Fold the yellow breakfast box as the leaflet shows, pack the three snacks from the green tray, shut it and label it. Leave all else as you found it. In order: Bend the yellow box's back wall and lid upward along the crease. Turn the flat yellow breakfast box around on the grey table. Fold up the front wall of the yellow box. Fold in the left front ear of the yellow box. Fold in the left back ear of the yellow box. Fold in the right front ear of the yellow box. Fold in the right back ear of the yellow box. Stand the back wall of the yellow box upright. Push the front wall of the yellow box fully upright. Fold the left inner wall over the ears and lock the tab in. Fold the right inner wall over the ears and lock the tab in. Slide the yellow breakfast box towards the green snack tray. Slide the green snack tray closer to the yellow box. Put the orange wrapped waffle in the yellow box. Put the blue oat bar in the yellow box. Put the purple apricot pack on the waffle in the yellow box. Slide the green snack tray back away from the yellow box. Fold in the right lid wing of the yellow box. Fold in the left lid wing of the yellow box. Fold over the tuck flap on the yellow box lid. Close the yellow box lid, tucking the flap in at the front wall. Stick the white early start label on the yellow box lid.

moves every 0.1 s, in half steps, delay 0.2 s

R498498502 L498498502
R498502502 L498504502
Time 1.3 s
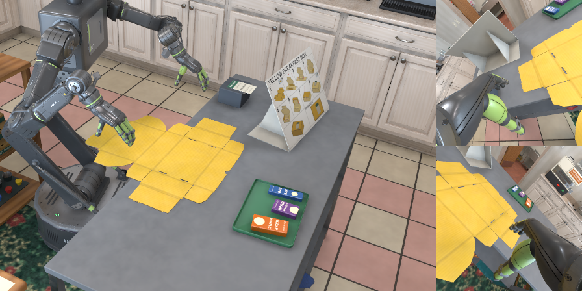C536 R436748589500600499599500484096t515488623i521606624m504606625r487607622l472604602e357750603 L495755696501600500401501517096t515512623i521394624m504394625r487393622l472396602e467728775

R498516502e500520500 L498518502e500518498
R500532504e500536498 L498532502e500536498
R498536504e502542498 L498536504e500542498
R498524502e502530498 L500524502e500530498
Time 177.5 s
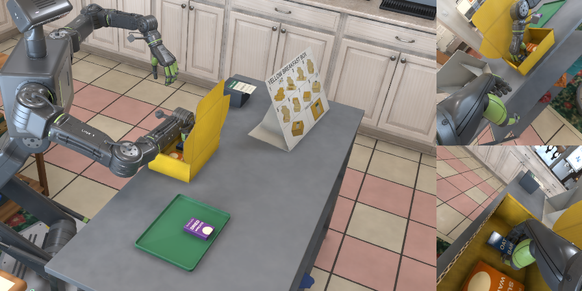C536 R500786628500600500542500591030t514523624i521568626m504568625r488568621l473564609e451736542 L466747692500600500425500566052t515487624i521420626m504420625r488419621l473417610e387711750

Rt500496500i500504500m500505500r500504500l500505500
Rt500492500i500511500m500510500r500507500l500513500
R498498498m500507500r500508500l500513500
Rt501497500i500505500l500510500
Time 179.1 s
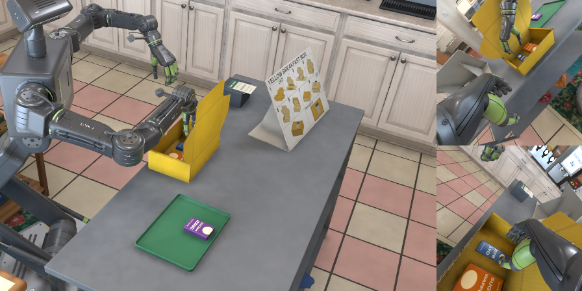C536 R500761628500600500543500590047t515516625i521578626m504578625r488578621l473580609e454724542 L466747692500600500425500566052t515487624i521420626m504420625r488419621l473417610e387711750

hold
hold
R466490470t500489500i500511500m500511500r500512500l499511499
R433482438500502500500
R426484416m500509500r500509500l500508499e461496408
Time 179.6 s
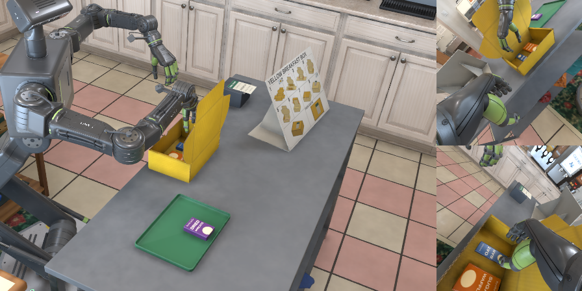C536 R499759628500600500542500591048t515515625i521578626m504578625r488578621l473581609e453723539 L466747692500600500425500566052t515487624i521420626m504420625r488419621l473417610e387711750

R435496406500502500500e453494407
R443504403
R445506403500502502500
R445506403
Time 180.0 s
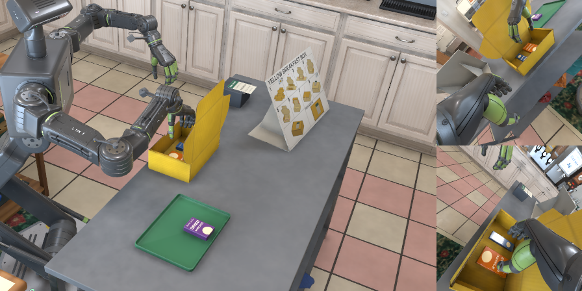C536 R485757610501600500544499590069t515505625i521589626m504589625r488589622l473591608e444723518 L466747692500600500425500566052t515487624i521420626m504420625r488419621l473417610e387712750

R447506401500502502500
R451506397498504500500
R457506398
R467504394
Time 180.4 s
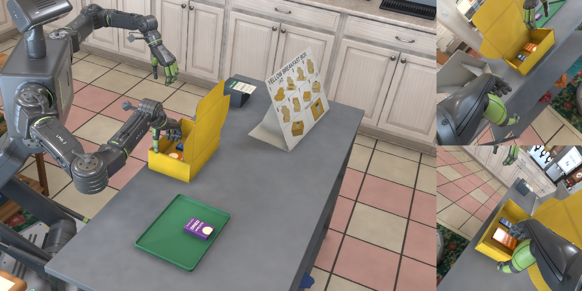C536 R475759592500600501545499589069t515505625i521589626m504589625r488589622l473591608e431723504 L466747692500600500425500566052t515487624i521420626m504420625r488419621l473417610e387712750

R482502393500502502500
R494502392
R502500390
R508498390
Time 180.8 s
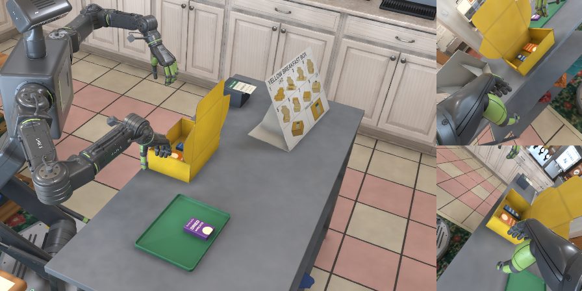C536 R468760567500600500547500588069t515505625i521589626m504589625r488589622l473591608e407719489 L466747692500600500425500566052t515487624i521420626m504420625r488419621l473417610e387712750

R513500395500502500500
R531502401
R551506411498502502500
R574508430e547510512
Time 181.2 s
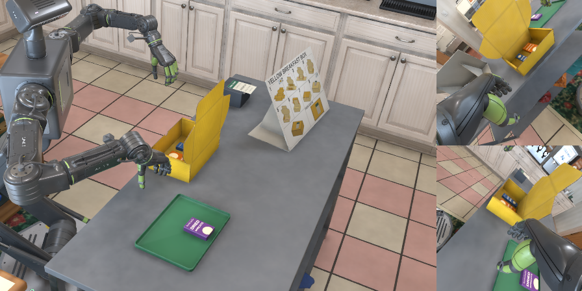C536 R470760547501600501548499588069t515505625i521589626m504589625r488589622l473591608e398716486 L466747692500600500425500566052t515487624i521420626m504420625r488419621l473417610e387712750

R593508449498502500500e569514522
R602508463e581516530
R602512469
R598518473498502500500
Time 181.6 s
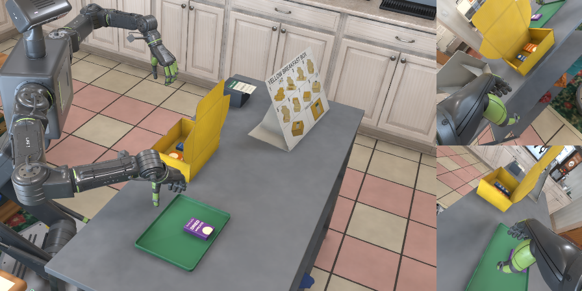C536 R488762529500600501549500587069t515505625i521589626m504589625r488589622l473591608e410719490 L466747692500600500425500566052t515487624i521420626m504420625r488419621l473417610e387711750

R587528476
R559552485
R526568493
R506550498
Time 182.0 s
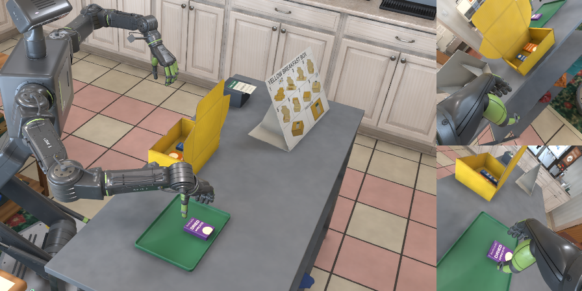C536 R507767524499600501550500587069t515505625i521589626m504589625r488589622l473591608e426723500 L466747692500600500425500566052t515487624i521420626m504420625r488419621l473417610e387712750

R500516500
hold
R498498502
hold
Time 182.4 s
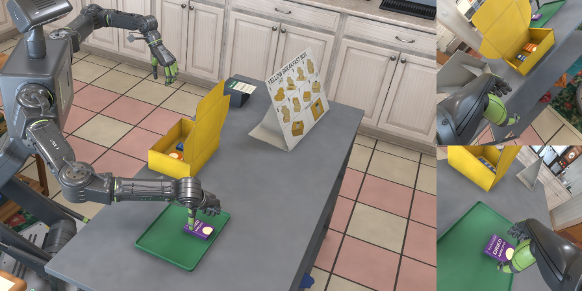C536 R509776523500600500550500587069t515505625i521589626m504589625r488589622l473591608e427726501 L466747692500600500425500566052t515487624i521420626m504420625r488419621l473417610e387712750

hold
R498496502
hold
R498498502
R498498502
hold
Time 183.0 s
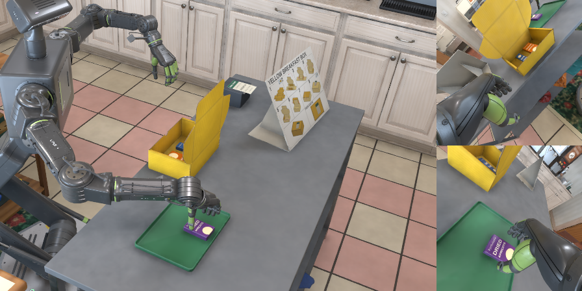C536 R509776523500600499550500587069t515505625i521589626m504589625r488589622l473591608e427726501 L466747692500600500425500566052t515487624i521420626m504420625r488419621l473417610e387712750

hold
R498516500
R498536500
R498544502502502500500
R498538502
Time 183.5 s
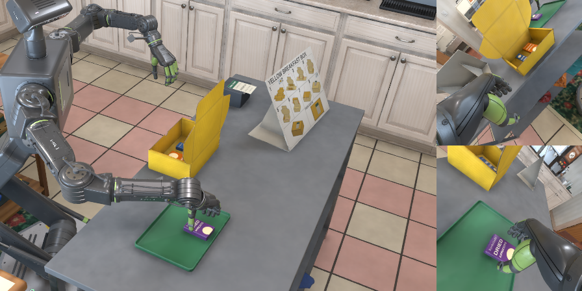C536 R509779523500600499550501587069t515505625i521589626m504589625r488589622l473591608e427727501 L466747692500600500425500566052t515487624i521420626m504420625r488419621l473417610e387712750

R496524500
R496508500
R498498500
hold
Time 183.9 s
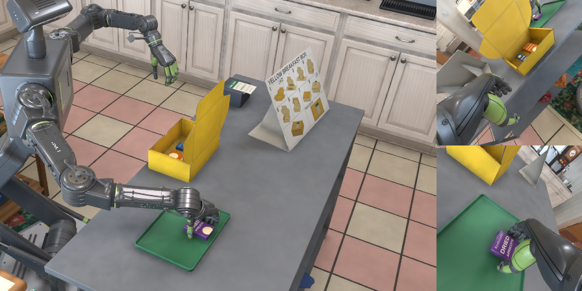C536 R509786524500600500551500586069t515505625i521589626m504589625r488589622l473591608e427730502 L466747692500600500425500566052t515487624i521420626m504420625r488419621l473417610e387712750

Rt500504500i500498500m500495500r500495500l500494501
Rl500493501
Rm500495500r500495500l500494500
Rt500503500i500497500m500495500r500495500l500496500
Rt500503500m500495500r500495500l500495500
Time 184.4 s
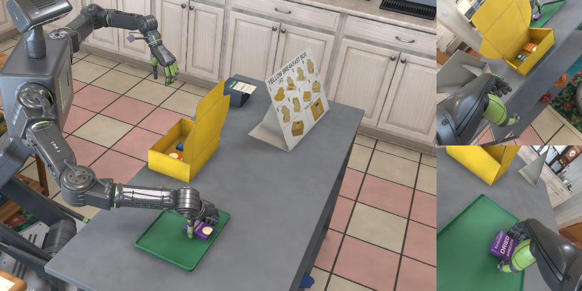C536 R509786524500600500551500586063t515508625i521587626m504584625r488585622l473584609e427730502 L466747692500600500425500566052t515487624i521420626m504420625r488419621l473417610e387712750

Rt500503500m500495500r500495500l500495500
Rt500504500i500497500m500495500r500495500l500495500
Rm500495500r500495500l500495500
Rt500499500m500499500r500495500l500495500
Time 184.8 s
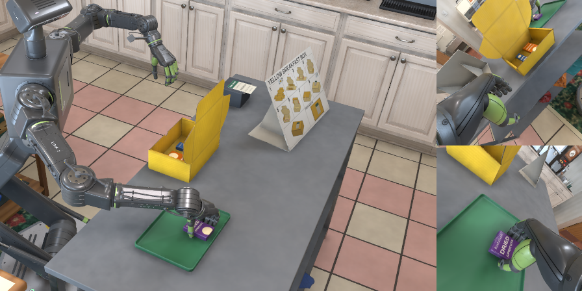C536 R509786524500600500551500586056t515510625i521584626m504579625r488579622l473578609e427730502 L466747692500600500425500566052t515487624i521420626m504420625r488419621l473417610e387712750

Ri500497500r500501500l500495500
Ri500496500m500501500r500501500l500495500
Rl500495500
Ri500495500l500495500
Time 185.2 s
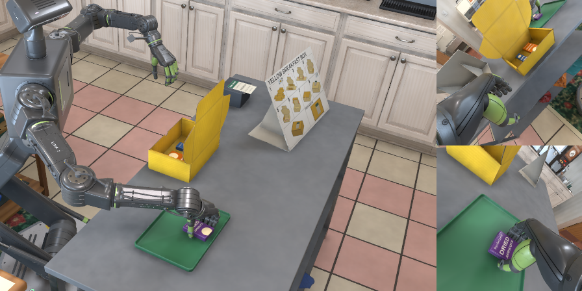C536 R509785524500600500551500586056t515509625i521581626m504578626r488578622l473572609e427730502 L466747692500600500425500566052t515487624i521420626m504420625r488419621l473417610e387712750

Ri500494500l500495500
Ri500494500l500495500
Rt500502500i500498500m500499500l500506500
Rt500508499i500498499m500498499r500499500l500508500
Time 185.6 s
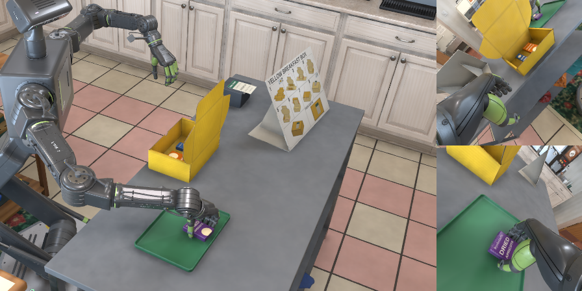C536 R509785524500600500551500586054t515508625i521577626m504578626r488578622l473567609e427730502 L466747692500600500425500566052t515487624i521420626m504420625r488419621l473417610e387712750

Rt500513499i500496499m500497499l500507500
R498492500t500514499i500494499r500498500l500502500
R498458500t500511500i500492499
R498422500t501513499i500490498m500495499e499464490
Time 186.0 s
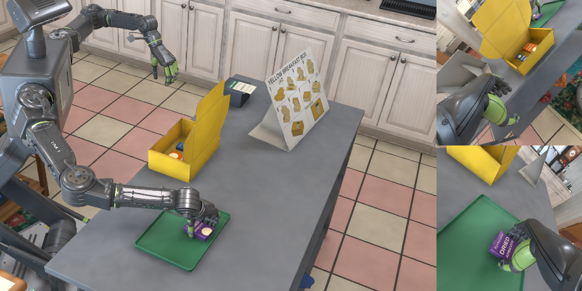C536 R509785523500600500551500586051t515511624i521577626m504577625r488577622l473574609e427730502 L466747692500600500425500566052t515487624i521420626m504420625r488419621l473417610e387712750

R490404505r500498499
R475406513500498500500
R447428525
R422452538
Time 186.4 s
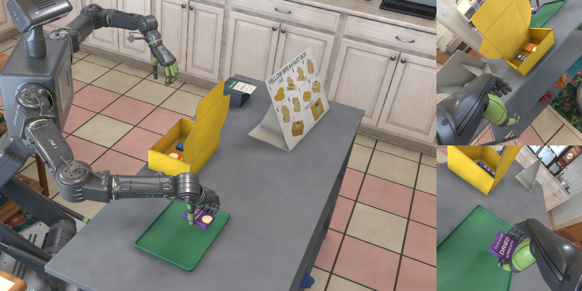C536 R507768525500600500550500587051t515511625i521576625m504576625r488576621l473574609e424723499 L466747692500600500425500566052t515487624i521420626m504420625r488419621l473417610e387712750

R405474547500498500500
R401484551
R403490557500498500500
R408492565
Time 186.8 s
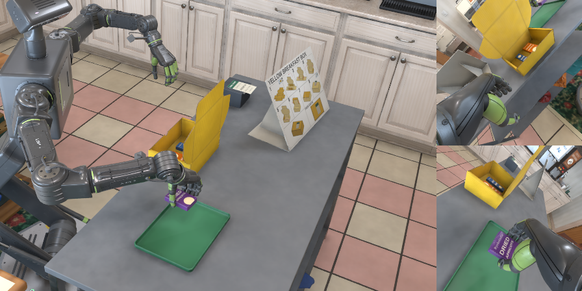C536 R489761534500600500549500587051t515510625i521576625m504576625r488576621l473574609e409719490 L466747692500600500425500566052t515487624i521420626m504420625r488419621l473417610e387712750

R418494576502498500500
R429494586502496500500
R445494595
R461496602e535502512
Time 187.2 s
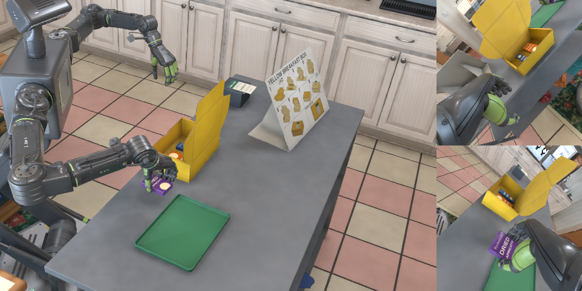C536 R471760550501600500548500588051t515510625i521576625m504576625r488576621l473574609e401717487 L466747692500600500425500566052t515487624i521420626m504420625r488419621l473417610e387712750

R482494607500498502500
R504492608502496500500
R527490606502496500500
R543488600
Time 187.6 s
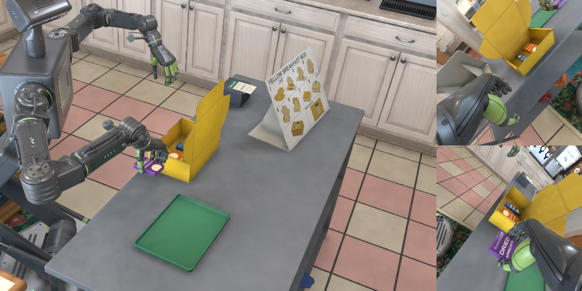C536 R466759569500600499546501589051t515510625i521576625m504576625r488576621l473574609e408718489 L466747692500600500425500566052t515487624i521420626m504420625r488419621l473417610e387711750

R551488597500496500500e600508571
R555488595e592504577
R555490589e580502578
R556500581502498498500e566504576
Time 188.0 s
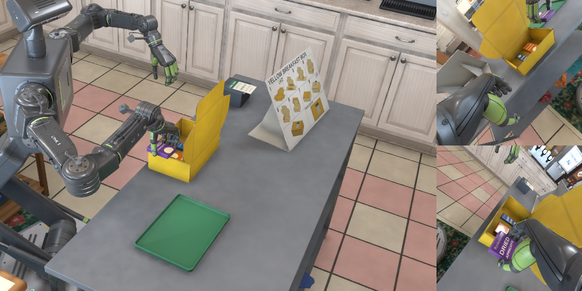C536 R478757593500600500544501590051t515510625i521576625m504576625r488576621l473574609e434722507 L466747692500600500425500566052t515487624i521420626m504420625r488419621l473417610e387711750

R553520563
R544538544
R525530521500500500500
hold
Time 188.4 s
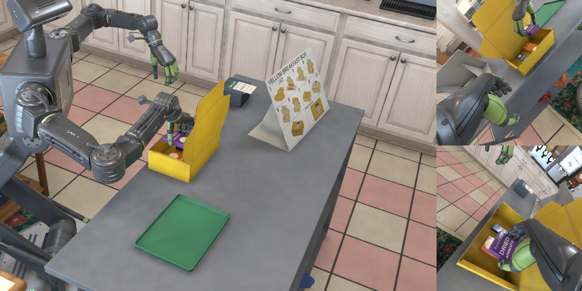C536 R489761608500600500543500590051t515510625i521576625m504576625r488576621l473574609e445724521 L466747692500600500425500566052t515487624i521420626m504420625r488419621l473417610e387711750

hold
hold
hold
hold
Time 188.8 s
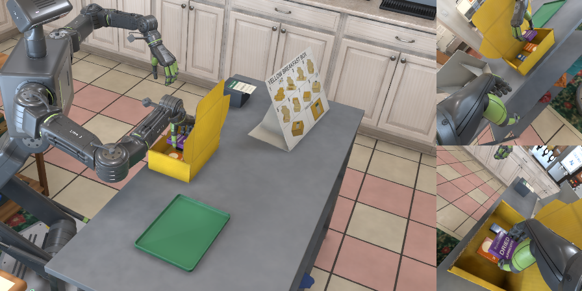C536 R490763609500600500543500590051t515510625i521576625m504576625r488576621l473574609e446725522 L466747692500600500425500566052t515487624i521420626m504420625r488419621l473417610e386711750

hold
R498498496
hold
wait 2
R500524500
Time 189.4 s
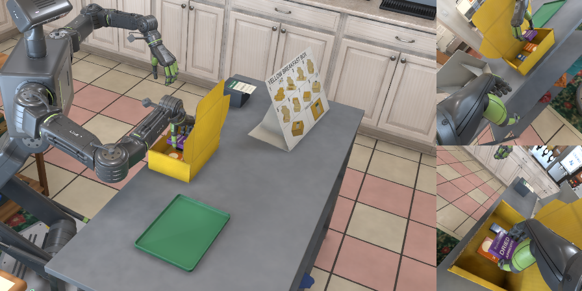C536 R490763609500600500543500590051t515510625i521576625m504576625r488576621l473574609e445725522 L466747692500600500425500566052t515487624i521420626m504420625r488419621l473417610e387711750

R502552502
R502566502
R500560502
R498548500
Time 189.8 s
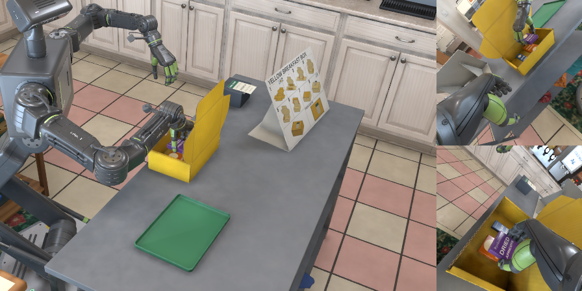C536 R491770609500600500543500590051t515510625i521576625m504576625r488576621l473574609e445728522 L466747692500600500425500566052t515487624i521420626m504420625r488419621l473417610e387711750

R498532498
R498516498
hold
hold
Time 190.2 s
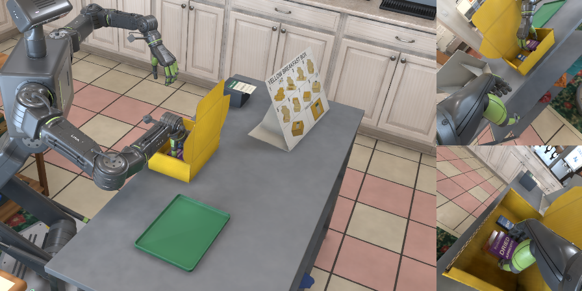C536 R491780609500600499543501590051t515510625i521576625m504576625r488576621l473574609e444733523 L466747692500600500425500566052t515487624i521420626m504420625r488419621l473417610e387711750

hold
Rt500507500i500496500m500498500r500500501
Rt500499500i500499500m500499500r500499500
Rt500498500i500502500m500502500r500502500l500502500
Rt500496500i500504500m500504500r500504499l500505500
Rt500494500i500511500m500511500r500511500l500513500
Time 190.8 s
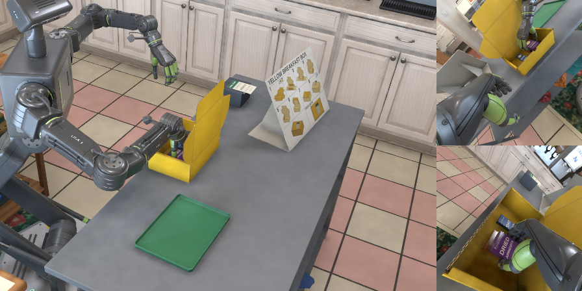C536 R491780609500600500543500590052t515510625i521576625m504576625r488576622l473574609e444733523 L466747692500600500425500566052t515487624i521420626m504420625r488419621l473417610e387711750

Rt500495500r500510500l500514500
Rt499500500
Rt500502500
R498484498
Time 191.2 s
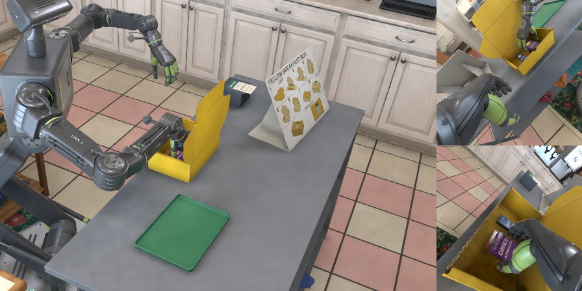C536 R491780609500600500543500590068t515503625i521587625m504586625r488586621l472588609e444733523 L466747692500600500425500566052t515487624i521420626m504420625r488419621l473417610e387711750

R498458498
R498436498t500501500
R498432498e506464494
R498434498
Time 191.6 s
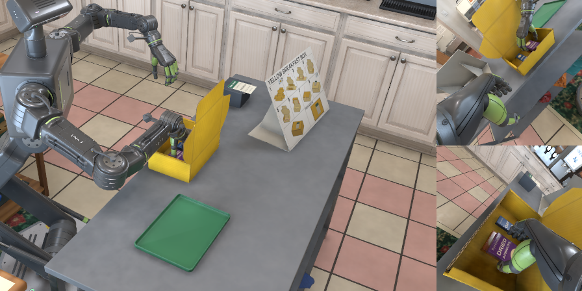C536 R491777609500600500543500590067t515505625i521587625m504587625r488587621l473590609e444732523 L466747692500600500425500566052t515487624i521420626m504420625r488419621l473417610e387711750

R498434498
R498446498
R498472498
hold
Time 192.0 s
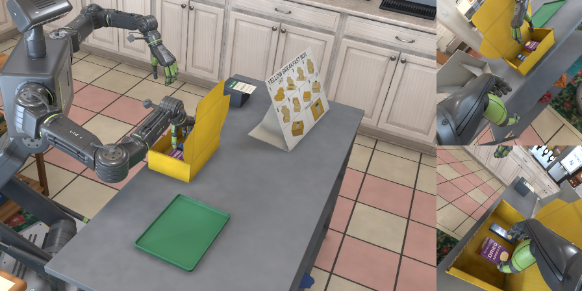C536 R491761609500600500543500590066t515506625i521587625m504587625r488587621l473590609e446724523 L466747692500600500425500566052t515487624i521420626m504420625r488419621l473417610e387711750

hold
R468490468500504500500t500505500i500494500m500494500r500494500l500494500
R437482435500512500500t500511500i500488500m500488500r500488500l500488500
R432486418500522498500t500511500i500488500m500488500r500488500l500488500
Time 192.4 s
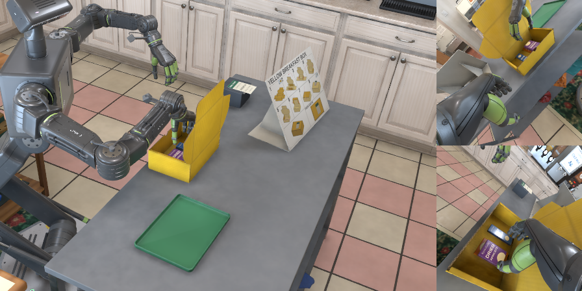C536 R491759609500600500543500590066t515506625i521588625m504587625r488587621l473590609e446723523 L466747692500600500425500566052t515487624i521420626m504420625r488419621l473417610e387711750

R440498417500532500500t500510500i500488500m500488500r500488500l500489500
R448506421500538502500t500510500i500495500m500493500r500495500l500495500
R454506424500538500500t500509500i500495500m500495500r500496500l500496500
R456506426500538500500t500504500i500496500m500496500r500496500l500497500
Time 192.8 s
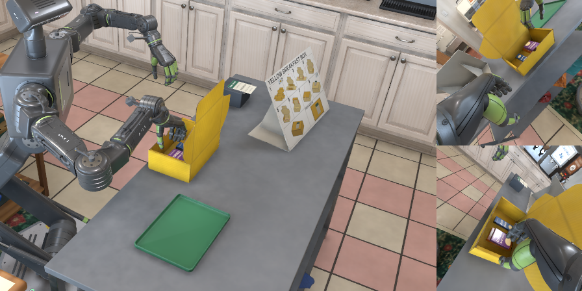C536 R478757594501600500556500583042t515517625i521574625m504574625r488574621l473576609e434722507 L465747692500600500425500566052t515487624i521420626m504420625r488419621l473417610e387711750

R458506426500538500500i500499500m500499500l500497500
R464506426500538502500t500508498i500495499m500497500
R470506426500538502500t500501500i500499500m499500500
R480504429500536500500t500507498i500496499m500498499
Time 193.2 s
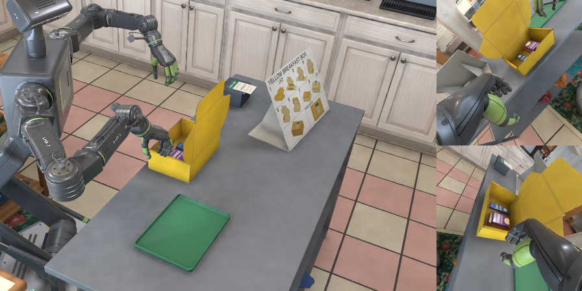C536 R469759578501600500577499564029t515525625i521569626m504568625r488568621l473571609e418720494 L466747692500600500425500566052t515487624i521420626m504420625r488419621l473417610e387711750

R486504429500538500500t500498500i500501500m500501500
R494504432500538500500m500500501
R500504430500538500500
R504502430500538500500t500498501
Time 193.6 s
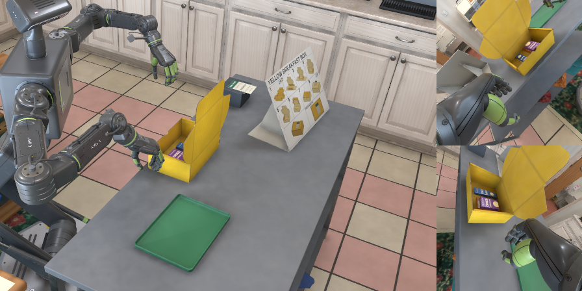C536 R464760563500600500592499539022t515530623i521566625m504567625r488568621l473570609e403717487 L466747692500600500425500566052t515487624i521420626m504420625r488419621l473417610e387711750

R506502430500538502500
R508502432498538502500m500500499
R508502432498538500500
R506502432500538500500
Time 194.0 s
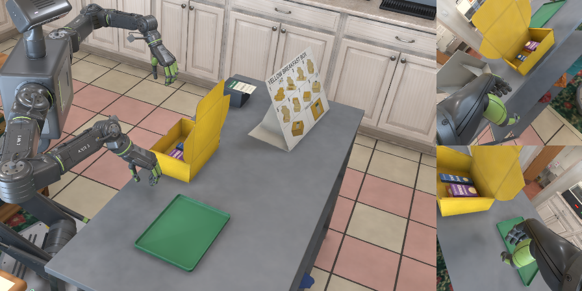C536 R465761546500600500600500508026t515526624i521567625m504567626r488568621l473570609e392714484 L466747692500600500425500566052t515487624i521420626m504420625r488419621l473417610e387711750

R506502432500538500500
R508502432500538500500
R508506432500538500500
R508518432500536500500
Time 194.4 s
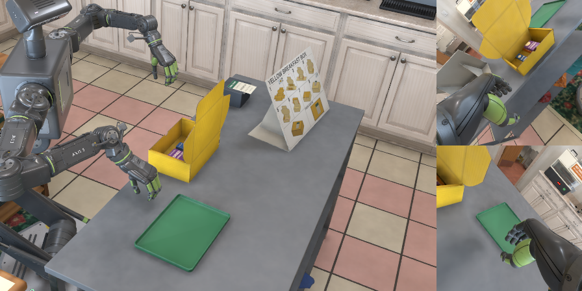C536 R467762531500600500598500480026t515526625i521567625m504567625r488568621l473570609e386712484 L466747692500600500425500566052t515487624i521420626m504420625r488419621l473417610e387711750

R505534438498532500500
R502558462498522500500
R501572486
R500550500
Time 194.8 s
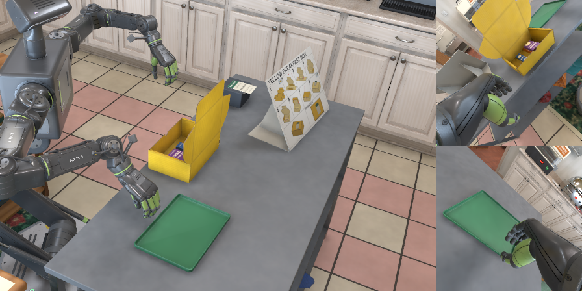C536 R468766519500600500591500458026t515526625i521568625m504567625r488568621l473570609e385711484 L466747692500600500425500566052t515487624i521420626m504420625r488419621l473417610e387711750

R500518502500500500500
hold
hold
hold
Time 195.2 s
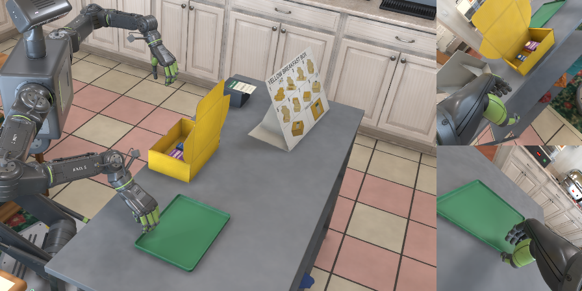C536 R469776516500600500589500454026t515526625i521568625m504567625r488568621l473570609e386712484 L466747692500600500425500566052t515487624i521420626m504420625r488419621l473417610e387711750

hold
hold
R500498504
hold
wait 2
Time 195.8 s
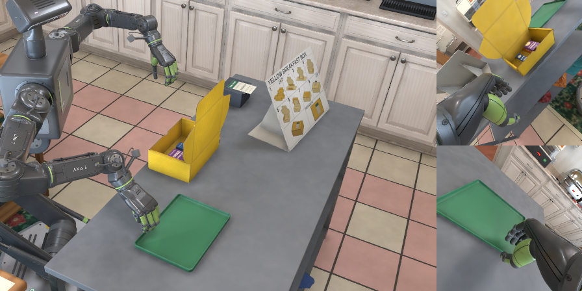C536 R468776517500600500589500454026t515526625i521568625m504567625r488568621l473570609e386713484 L466747692500600500425500566052t515487624i521420626m504420625r488419621l473417610e387711750

R498518500
R496536500
R496546502
R498542502
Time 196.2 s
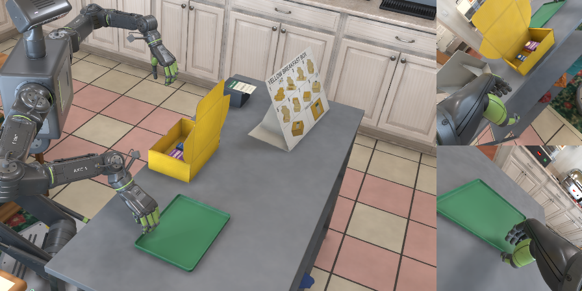C536 R468779517500600500589500454026t515526625i521568625m504567625r488568621l473570609e387713484 L466747692500600500425500566052t515487624i521420626m504420625r488419621l473417610e387711750

R498526500
hold
hold
hold
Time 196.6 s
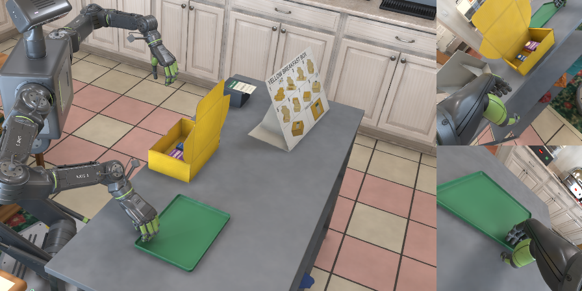C536 R468786517500600499589500454026t515526625i521567625m504567625r488568621l473570609e389715484 L466747692500600500425500566052t515487624i521420626m504420625r488419621l473417610e387711750

Ri500500501
hold
R498500500
R498502500
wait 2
Rt500506500i500493500m500496501r500496500l500495500
hold
Ri500492499m500495500r500496500l500495500
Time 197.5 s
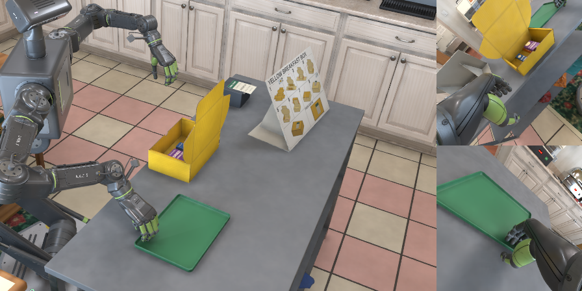C536 R468786517501600499589499454024t515527625i521567626m504567625r488567621l473569609e388714484 L466747692500600500425500566052t515487624i521420626m504420625r488419621l473417610e387711750

Rt500505499i500492499m500494499r500496500l500495500
Rt500505500i500493500m500494500r500496500l500495500
Ri500495500m500495500r500496500l500495500
Rt500503500i500494499m500495500r500496500l500495500
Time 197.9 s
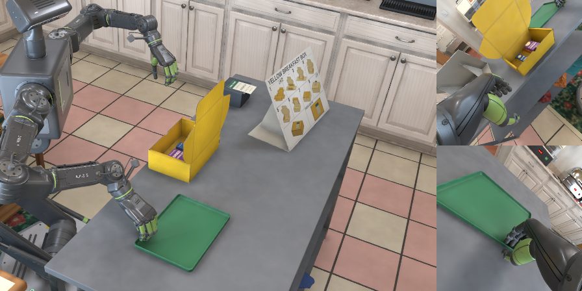C536 R468786517500600499589499454011t515533624i521558626m504560625r488562621l473563609e388714484 L466747692500600500425500566052t515487624i521420626m504420625r488419621l473417610e387711750

Rt500504500i500494499m500494500r500496500l500495500
Rt500505500m500495500r500496500l500495500
Rt500501500i499499500m501500500r500493500l500493500
Rt500507497i499496498m500500499r500492500
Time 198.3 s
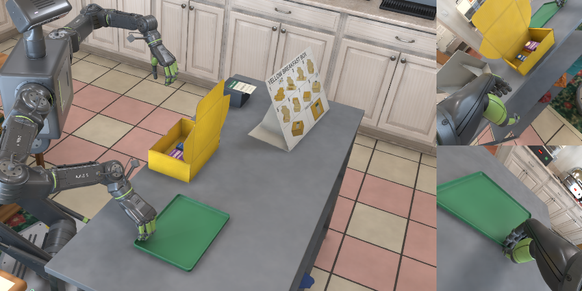C536 R468786517500600499589499454001t515537625i522553626m504553626r488556621l472556609e388714484 L466747692500600500425500566052t515487624i521420626m504420625r488419621l473417610e387711750

Rt501513495i499493497m500498498
Rt502517493i499491496m500496498r500498499
Rr501497498
Ri499491497r501496498l500499500
Rr501497499
